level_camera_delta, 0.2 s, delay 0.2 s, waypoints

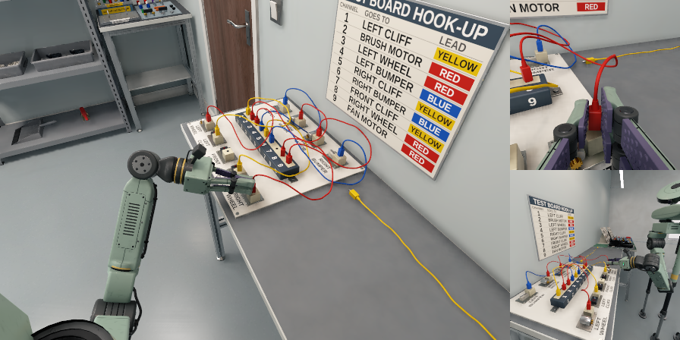R -41 525 544, 96 26 -2, -2 -1 -100, 12. Base. Camera 593, -3 66 75, 100 4 0

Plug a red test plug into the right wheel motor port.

R501499500500500499510 B500500500
